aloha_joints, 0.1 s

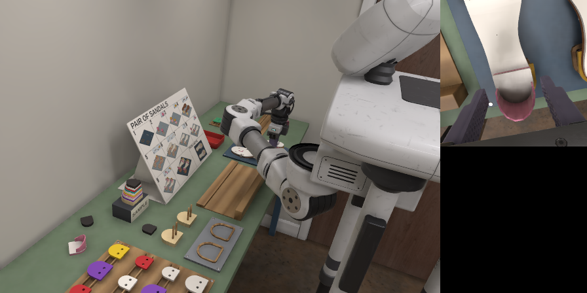R joints 35 95 94 72 -95 -89 -106, 450 -581 72, 2 3 -100, -2 -100 -3, 62. Torso joints 598. Base. Camera 211 750 761, 29 -83 -47, -92 -38 11
[0.604, 1.661, 1.646, 1.265, -1.666, -1.560, -1.842, 0.57, 0.598, 0.000, 0.000, 0.000]

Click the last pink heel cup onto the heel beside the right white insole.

[0.549, 1.719, 1.631, 1.325, -1.717, -1.583, -1.872, 0.57, 0.598, 0.000, 0.000, 0.000]
